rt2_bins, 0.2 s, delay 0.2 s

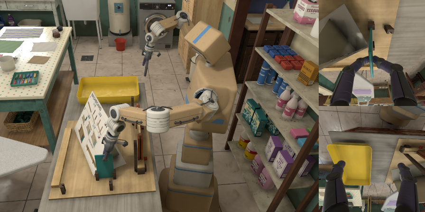R 423 -298 298, 19 6 -98, -26 97 0, 126, tips 0 -74 146, 0 74 147. L 493 427 178, 30 8 -95, -26 97 0, 0, tips 0 7 145, 0 -8 146. Base. Camera 145 1245 1173, 8 -79 -61, -99 -14 4

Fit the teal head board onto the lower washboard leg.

0 128 128 128 128 128 128 0 128 128 128 128 128 128 128 128 151 128 128 126 255 128 128 128 128 128 128 128 128 128
